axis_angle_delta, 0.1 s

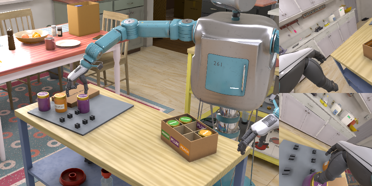R 497 -631 132, 0 1 -100, 79 -61 -1, 50, tips 15 3 124, 15 91 125, 6 44 74. L 647 244 172, -3 -27 -96, -87 47 -11, 84, tips 15 3 124, 21 -96 125, 4 -96 125. Base. Camera 1801 423 854, -81 -44 -40, -48 88 1

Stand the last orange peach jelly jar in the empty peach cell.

right position: 0.1 -5.6 0.0; rotation: -0.11 0.01 -0.99 4.6; gripper: 5.0; thumb: 0.0 0.0 0.0; index: 0.0 0.0 0.0; middle: 0.0 0.0 -0.1
left position: 0.0 0.0 0.0; rotation: -0.31 0.93 0.18 0.1; gripper: 8.3; thumb: 0.0 0.0 0.0; index: 0.0 0.0 0.0; middle: 0.0 0.0 0.0
base: 0.0 0.0 0.0
